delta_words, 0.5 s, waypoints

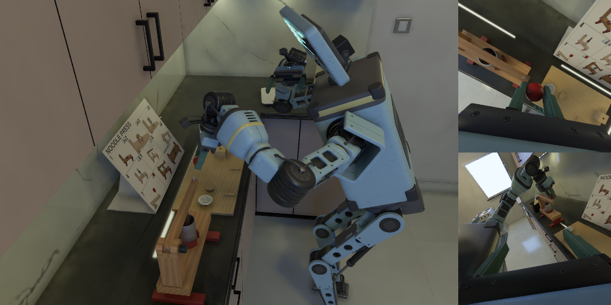R 184 579 1310, -36 27 -89, -90 16 41, 110. L -118 655 954, -36 93 -4, -14 -1 99, 32. Base. Camera 931, -2 55 84, 100 3 0

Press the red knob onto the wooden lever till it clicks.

R away 1 L left 5 down 4 near 14 tipaway 0 close 32 B500500500
